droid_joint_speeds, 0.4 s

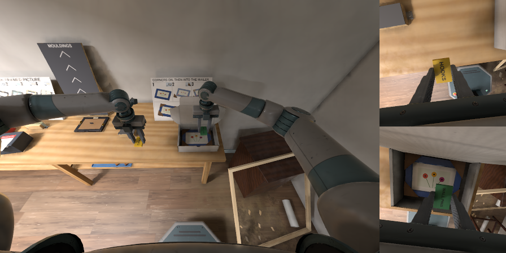R joints 69 22 -77 89 71 -95 63, 634 -79 124, -1 -1 -100, 2 -100 1, 39. L joints 86 51 -101 114 82 -78 65, 543 270 143, 0 0 -100, 1 -100 0, 39. Torso joints 850. Base. Head 0 48. Camera 136 2 713, 66 0 -75, 0 -100 0

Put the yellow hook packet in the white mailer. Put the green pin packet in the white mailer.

[-0.02, -0.04, 0.00, -0.17, -0.01, 0.07, -0.15, 0.73, 0.00, 0.00, 0.00, 0.00, 0.00, 0.00, 0.00, 0.73, 0.000, 0.000, 0.000, 0.000, 0.00, 0.00]
